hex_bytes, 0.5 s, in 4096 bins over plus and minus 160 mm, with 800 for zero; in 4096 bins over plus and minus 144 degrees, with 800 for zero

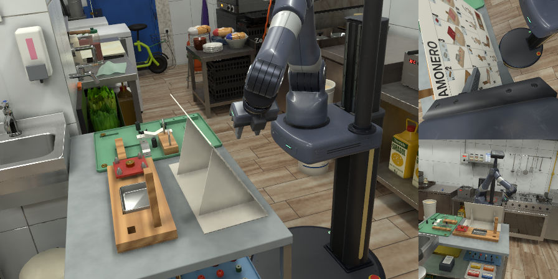R 64 448 956, -15 82 56, 97 0 26, 42. Base. Camera 1556, -4 43 90, 100 8 0

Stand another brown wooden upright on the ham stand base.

7FC7FB8008008008009E67CF0A77F6
